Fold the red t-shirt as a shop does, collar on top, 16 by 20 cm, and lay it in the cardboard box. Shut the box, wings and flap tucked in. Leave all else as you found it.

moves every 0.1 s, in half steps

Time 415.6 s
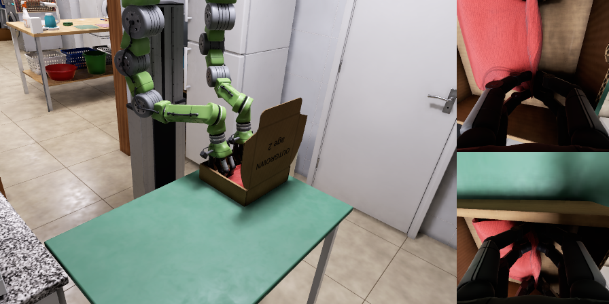C529 R508682529520597489428522566003t519491644i518509645m482511645r482492644e427628571 L531681555513597482429522566002t519510645i518492644m482491645r482509644e495614638

R500474500t500512495 L501474499
R501472501499500499500 L500474500499500499500m500519491
R503472500497500497500i500481491m500480490 L501472499497500497500
R503472497 L503472497497500497500
R503470497497500497500 L504472496497500497500i500518491
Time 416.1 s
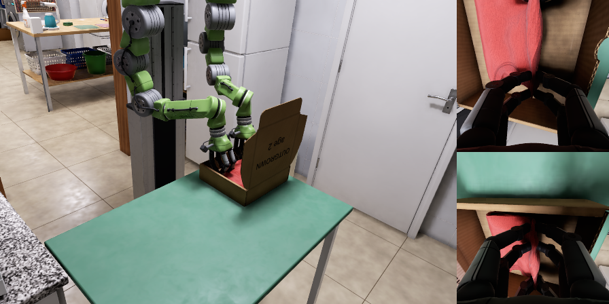C529 R508675528522597487429525566003t519491645i518510645m482511645r482492644e427627571 L532674554515597479428525565002t519510645i518492644m482491645r482509645e495613639

R504472496496500496500 L505472494497500494500
R507472495496500496500 L507472493497500494500
R508472494496500496500r500518491 L508472494496500496500
R510474493496500496500 L510474493496500496500
R510476493496500496500 L510476493496500496500
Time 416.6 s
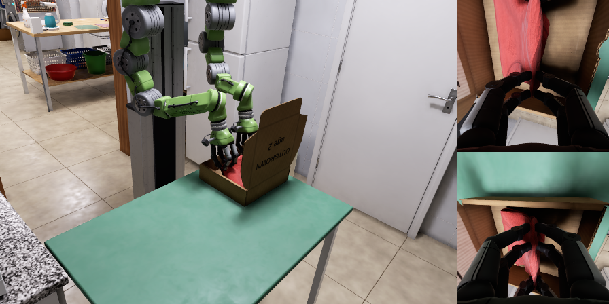C529 R511668526525595483430530565003t519491645i518509645m482511645r482492644e428626570 L534667552519595476430530564002t519510645i518492644m482491645r482509644e495612639

R510476493496500496500 L508478491
R508480491 L508480491497500497500
R508482491498500496500 L508482491498500496500
R507486493 L508486494498500496500
R503492497499500499500 L503492497
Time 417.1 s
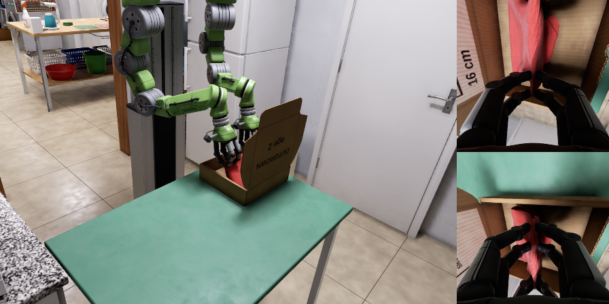C529 R513663524528594481431533564003t519491645i518509645m482511645r482492644e430626569 L537663549521594474430533564002t519510645i518492644m482491645r482509644e496611637

hold
hold
L499498501
R499498501
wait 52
R501492499499500499500 L501494499499500499500
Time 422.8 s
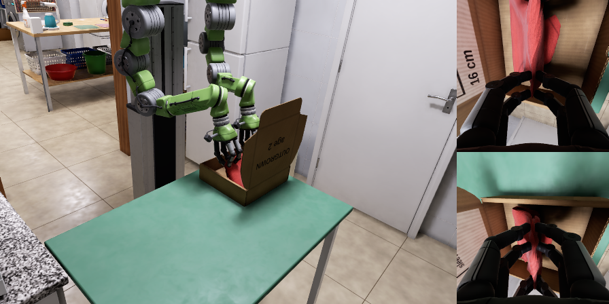C529 R514662523528594481431533564003t519491645i518509645m482511645r482492644e431626569 L537662549522594474431533564002t519510645i518492644m482491645r482509644e496611637

R506486497497500497500 L506488497497500497500
R508482494496500496500 L510482493496500496500
R510480493497500494500 L511482491496500496500
R512478490497500494500 L511480491496500496500
R514478488496500496500 L512480490496500496500t499487494
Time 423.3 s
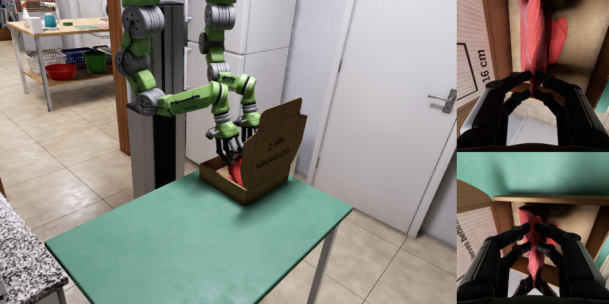C529 R516659522531593479432537563003t519491645i518509645m482510645r482492644e432625568 L539659547524593472431537563002t519510645i518492644m482491645r482508644e496610636

R512478487496500496500 L514480488494502495500
R514478488494500495500t500513494 L515482487494502495500
R515478487495500493500 L516482485494500495500t500487494
R516480485495500493500 L516482485494500495500
R518480484494500495500 L518484484494500495500
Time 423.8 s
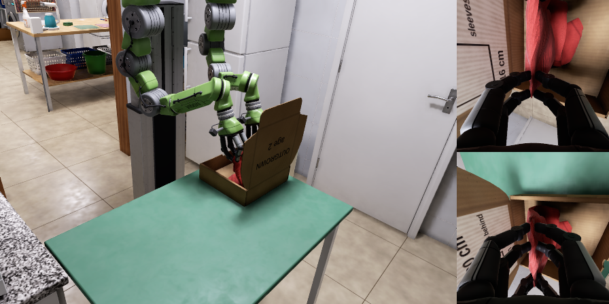C529 R520653518535590475434543562002t519491645i518509645m482510645r482492644e435625566 L544654543528590467434543561002t519510645i518492644m482491645r482508644e497610634

R518482484494500495500 L518486484494500495500r500481491
R518484484493500493500 L519486482493500493500i500519491
R518486484493500493500 L519488485494500492500
R518484484494500492500 L519488485494500492500
R519484482495500493500 L519488482494500495500m500520490
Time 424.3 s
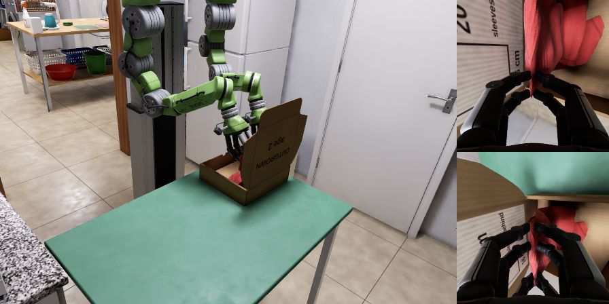C529 R526648512540586470437550559002t519491645i518509645m482510645r482492645e438625565 L550650537533586462437551558002t519510645i518492645m482490645r482508644e499611631

R518488484494500495500 L518490484494500495500
R518490484494500495500 L518492484494500495500
R516492485495500493500 L516494485494500495500
R515492487495500493500 L515494487497500494500
R514492488496500496500 L512494490497500494500
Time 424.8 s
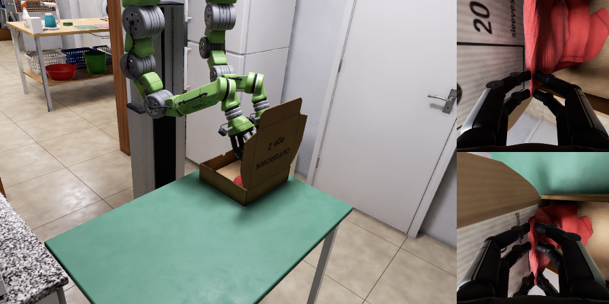C529 R531646507545583466439556556002t519491645i518509645m482510645r482491645e441624563 L555648533537583458439556556002t519510645i518492645m482490645r482508644e500611628

R511494491497500497500 L511496491496500496500
R505496494497500497500
L500498500
hold
hold
hold
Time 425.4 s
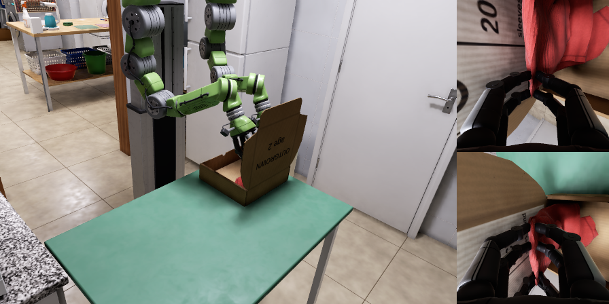C529 R533645506546581465440558555002t519491645i518509645m482510645r482491645e442624562 L556648531539581457440558555002t519510645i518492645m482490646r482508644e501611627

hold
hold
R499504504501500501500 L497504503501500501500
R496508507 L496508504
R493510507503500503500 L495510506503500503500
R492510509503498503500 L492510509503500503500
